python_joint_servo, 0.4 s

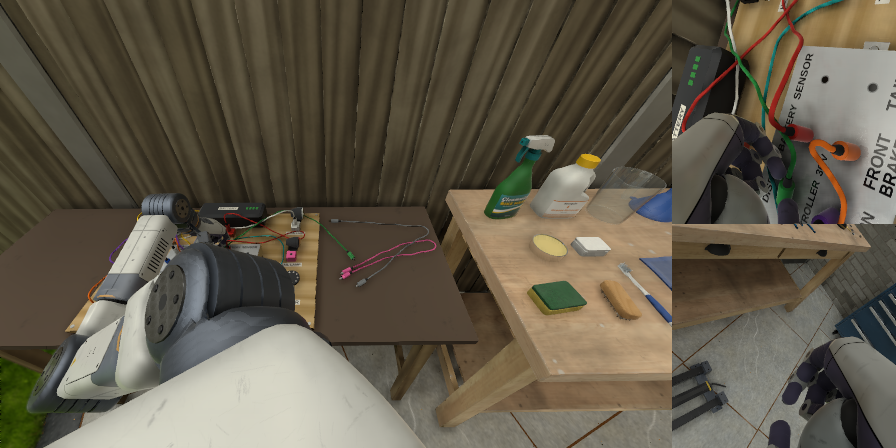R joints -46 70 68 124 79 -79 16, 392 -471 1092, 0 0 -100, 100 0 0, 6, tips 18 32 106, 18 62 108, 7 44 74, -10 40 66, -22 39 59. L joints -48 22 78 101 56 -78 -36, 39 686 860, -31 6 -95, -87 -42 26, 8, tips 17 -30 107, 19 -63 108, 6 -43 72, -9 -39 62, -21 -38 57. Torso joints 731. Base. Head 58 43. Camera 93 70 1447, 38 62 -69, 85 -52 0
right.servo_j([-0.795, 1.217, 1.179, 2.169, 1.377, -1.379, 0.272])
right.gripper.move(0.006)
right.move_thumb(0.018, 0.032, 0.106)
right.move_index(0.018, 0.062, 0.108)
right.move_middle(0.007, 0.044, 0.074)
right.move_ring(-0.010, 0.040, 0.066)
right.move_little(-0.022, 0.039, 0.059)
left.servo_j([-0.832, 0.385, 1.359, 1.755, 0.985, -1.364, -0.631])
left.gripper.move(0.008)
left.move_thumb(0.017, -0.030, 0.107)
left.move_index(0.019, -0.063, 0.108)
left.move_middle(0.006, -0.043, 0.072)
left.move_ring(-0.009, -0.039, 0.062)
left.move_little(-0.021, -0.038, 0.057)
torso.move(0.731)
base.move(0.000, 0.000, 0.000)
head.move(1.020, 0.759)

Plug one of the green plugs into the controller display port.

right.gripper.move(0.007)
right.move_thumb(0.018, 0.031, 0.106)
right.move_index(0.018, 0.062, 0.107)
left.servo_j([-0.831, 0.381, 1.357, 1.760, 0.982, -1.363, -0.630])
left.move_index(0.018, -0.063, 0.108)
left.move_middle(0.006, -0.043, 0.074)
left.move_ring(-0.010, -0.040, 0.066)
left.move_little(-0.021, -0.039, 0.059)
head.move(1.018, 0.759)
